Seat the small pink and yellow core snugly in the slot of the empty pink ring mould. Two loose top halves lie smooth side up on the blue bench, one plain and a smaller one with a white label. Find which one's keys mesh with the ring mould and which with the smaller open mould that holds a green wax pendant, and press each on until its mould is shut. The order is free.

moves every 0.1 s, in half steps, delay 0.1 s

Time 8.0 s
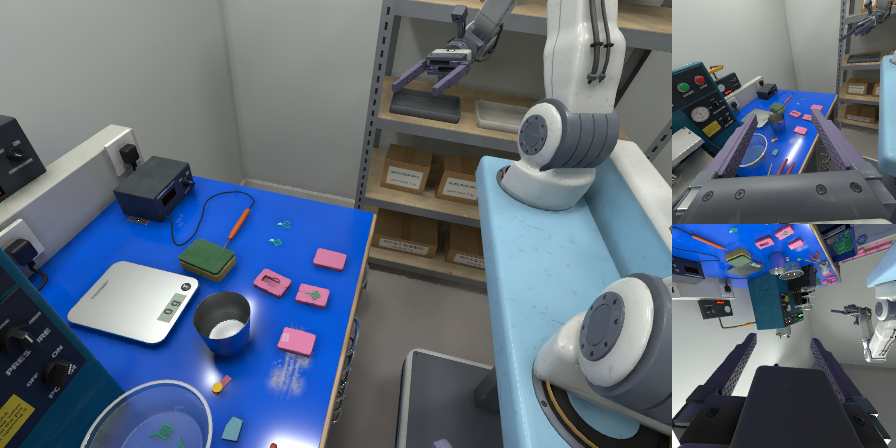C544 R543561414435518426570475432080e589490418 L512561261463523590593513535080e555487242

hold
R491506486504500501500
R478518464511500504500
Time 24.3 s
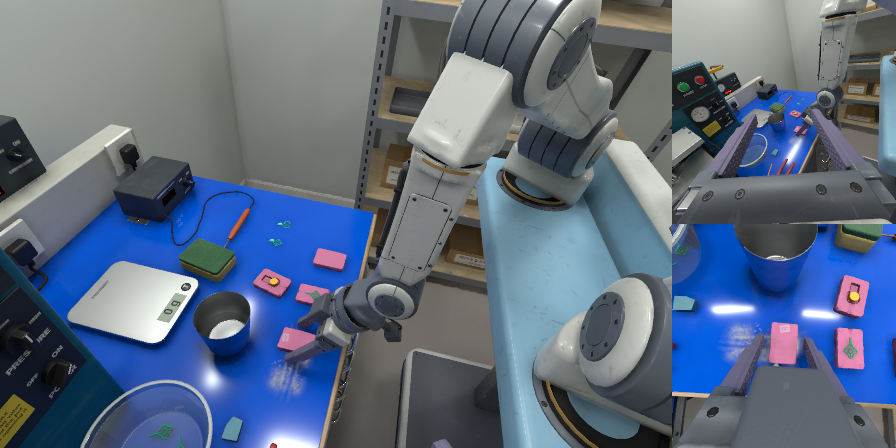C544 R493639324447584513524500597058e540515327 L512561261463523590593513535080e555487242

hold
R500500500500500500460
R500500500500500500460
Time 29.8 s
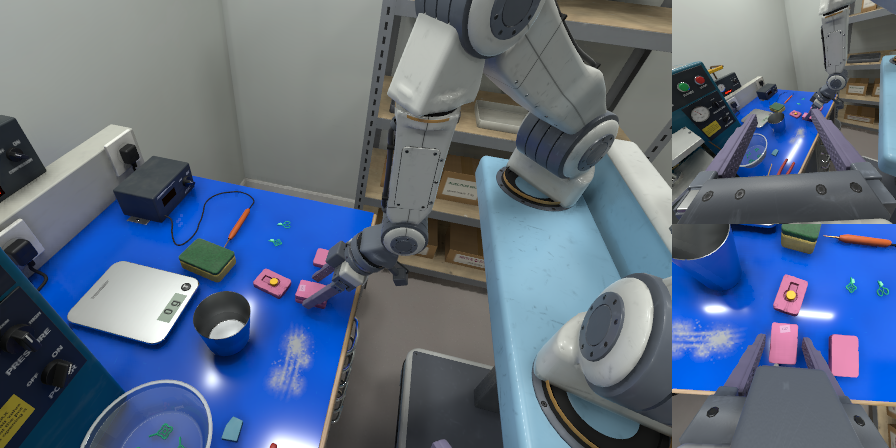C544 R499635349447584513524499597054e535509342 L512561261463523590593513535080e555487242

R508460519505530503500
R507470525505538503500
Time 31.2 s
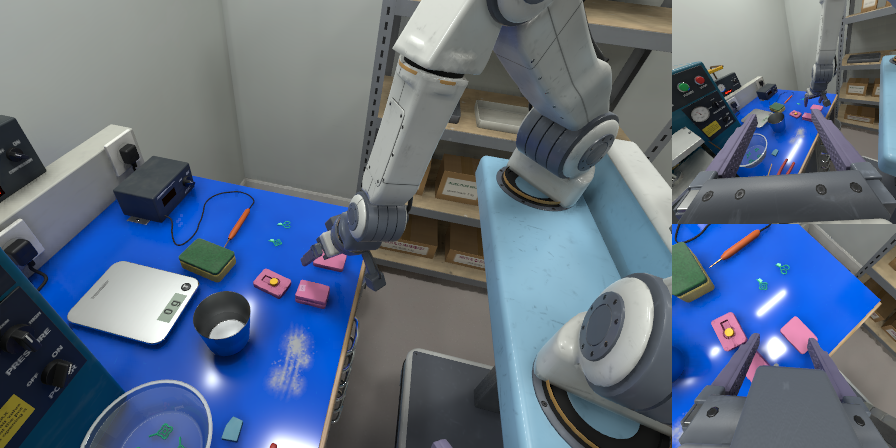C544 R504627365476585547589501545074e539503344 L512561261463523590593513535080e555487242

R508512519487546499503
R508512517487546499500
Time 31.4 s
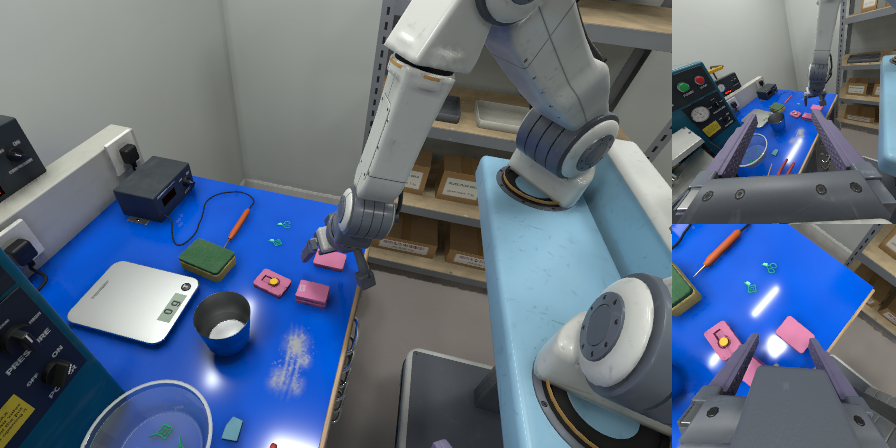C544 R505628367483587547595501533077e538503346 L512561261463523590593513535080e555487242

R509512514487546499503
R509514514487546499500
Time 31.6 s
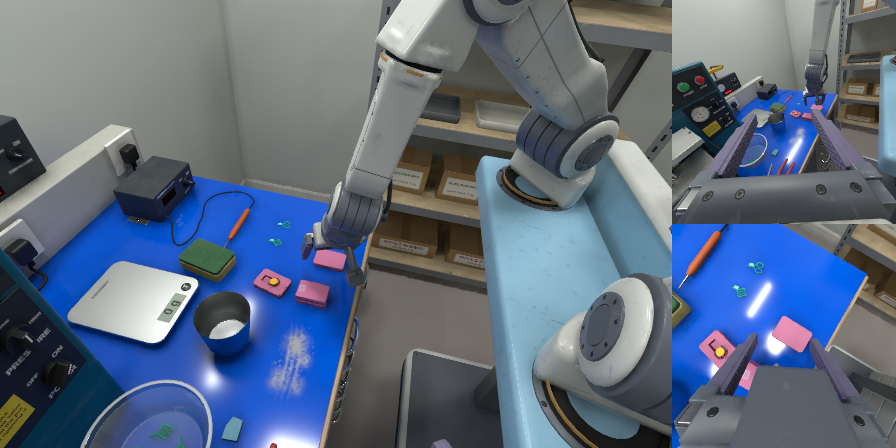C544 R505629368489589545598502519080e536504348 L512561261463523590593513535080e555487242

R509516512485546497500
R506516511485544497500
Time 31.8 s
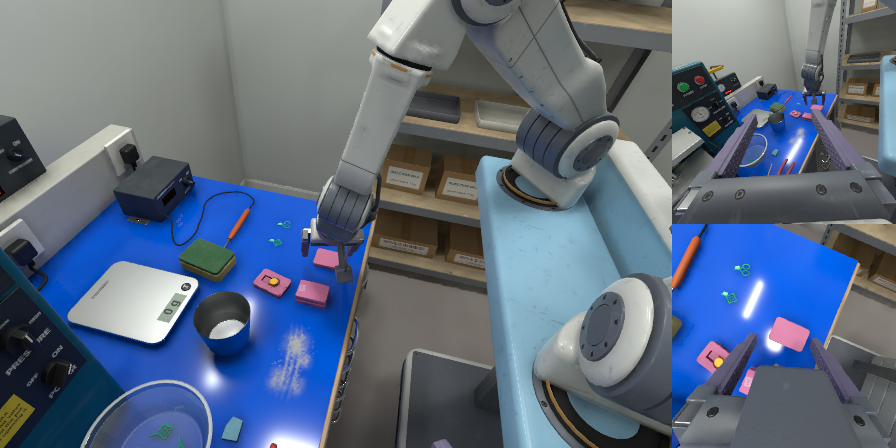C544 R506631369496590543600502506080e535505350 L512561261463523590593513535080e555487242

R506518511485542497500
R507524513487534499500
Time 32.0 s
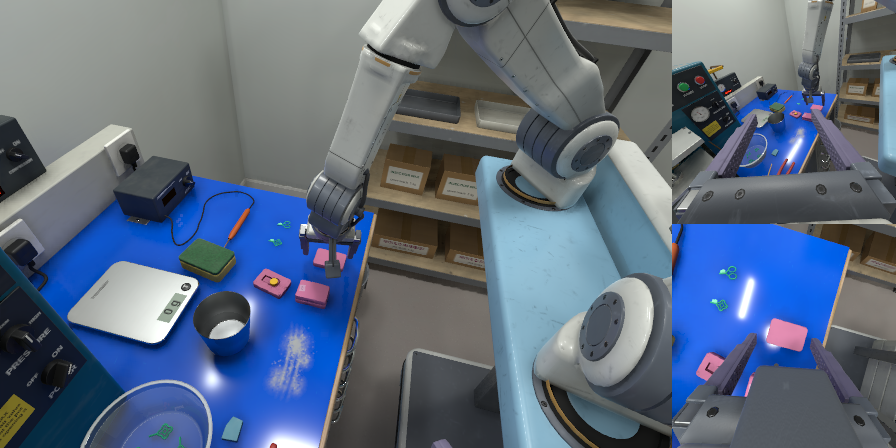C544 R507632370502592539600501492080e533506353 L512561261463523590593513535080e555487242

R505528515492526500500
R504522511
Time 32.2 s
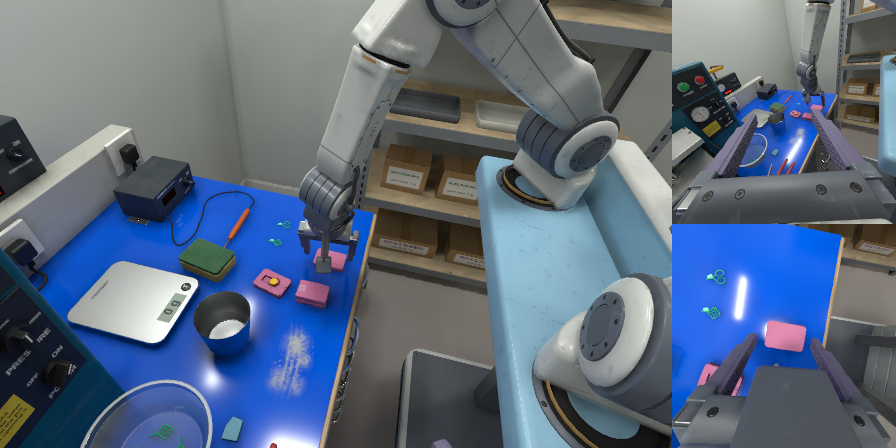C544 R507633371506593536599500484080e532507355 L512561261463523590593513535080e555487242

R501512506498506500500
R500504502
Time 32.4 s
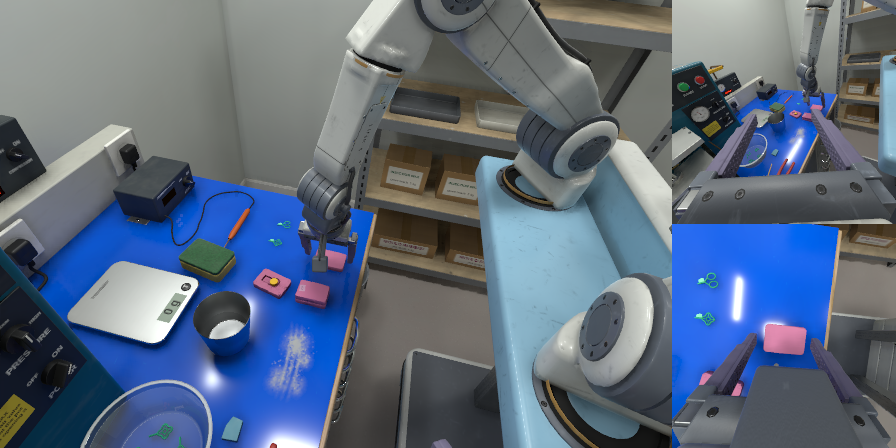C544 R507636372508594534598500478080e530508357 L512561261463523590593513535080e555487242

hold
hold
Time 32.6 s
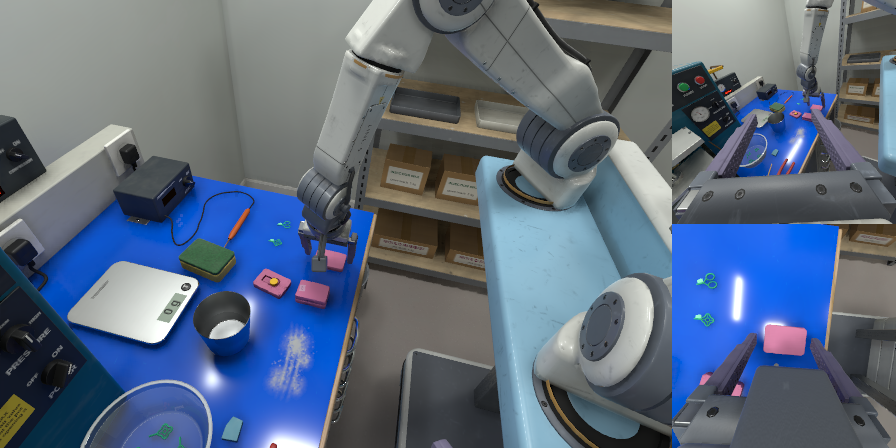C544 R507636372508594534598500478080e530509357 L512561261463523590593513535080e555487242

hold
R504510501500502500500
R505518503500504500500
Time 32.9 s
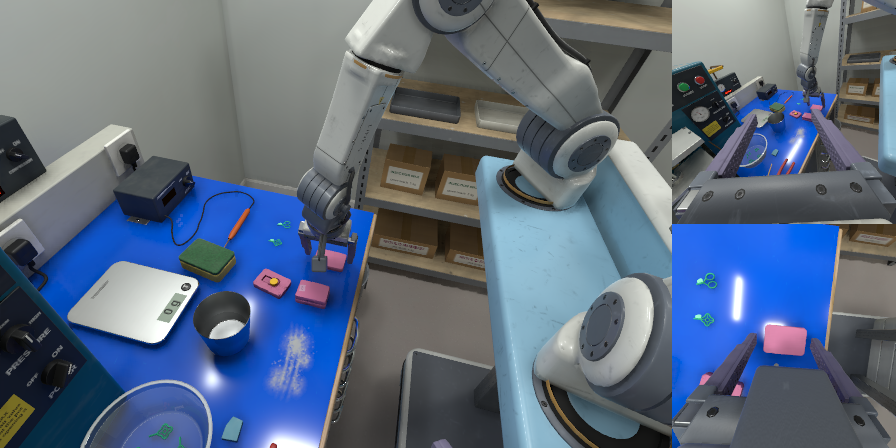C544 R507636372508594534598500478080e530509357 L512561261463523590593513535080e555487242

R505520505
R503516503
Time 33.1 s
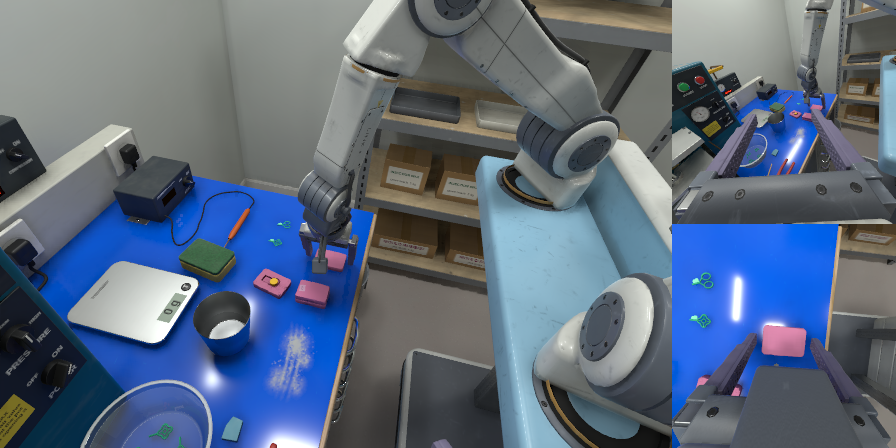C544 R508638373508594534597500477080e529510357 L512561261463523590593513535080e555487242

hold
hold
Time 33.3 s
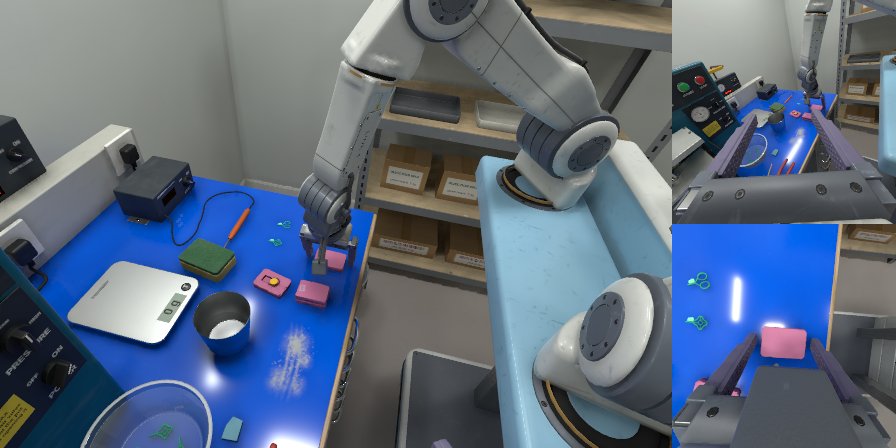C544 R508639373508594533597500476080e528511357 L512561261463523590593513535080e555487242

hold
hold
R500500500500500500460
